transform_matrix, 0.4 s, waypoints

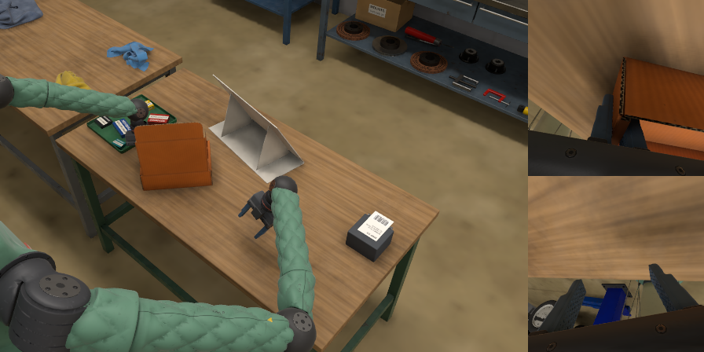R 777 -170 896, -29 42 -86, -19 -91 -38, 80. L 821 409 822, -24 -23 -95, 70 -72 0, 9. Base. Camera -77 -874 2251, 56 42 -71, 61 -79 1
right matrix: 0.940 -0.187 -0.287 0.777 -0.052 -0.906 0.419 -0.170 -0.338 -0.379 -0.861 0.896; gripper: 0.080
left matrix: 0.675 0.699 -0.236 0.821 0.662 -0.715 -0.226 0.409 -0.327 -0.004 -0.945 0.822; gripper: 0.009
base: 0.000 0.000 0.000

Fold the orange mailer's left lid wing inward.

right matrix: 0.941 -0.186 -0.283 0.777 -0.052 -0.905 0.422 -0.170 -0.335 -0.382 -0.861 0.895
left matrix: 0.679 0.697 -0.231 0.821 0.665 -0.717 -0.209 0.411 -0.311 -0.012 -0.950 0.814; gripper: 0.035
